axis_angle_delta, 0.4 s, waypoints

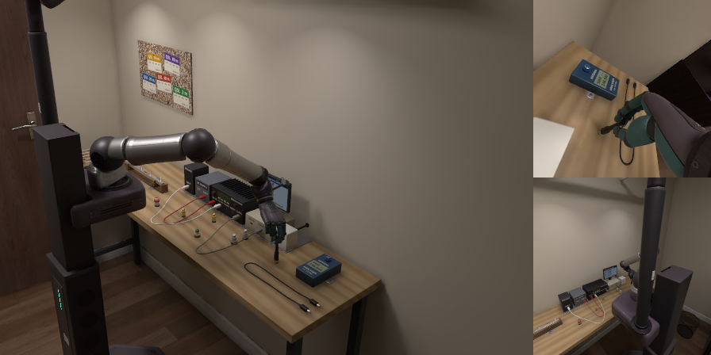R 494 -372 99, 0 -4 -100, -21 -98 4, 6, tips 17 38 124, 24 59 126, 7 58 126, -10 42 57, -22 42 51. Base. Camera -537 -1418 969, 62 67 -40, 74 -67 4

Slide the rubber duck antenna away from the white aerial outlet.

position: 0.0 0.0 0.0; gripper: 1.5; thumb: -0.3 -0.8 0.1; index: -0.1 0.4 0.0; middle: -0.1 0.0 0.0; ring: 0.0 0.0 0.0; little: 0.1 -0.1 0.1
base: 0.0 0.0 0.0
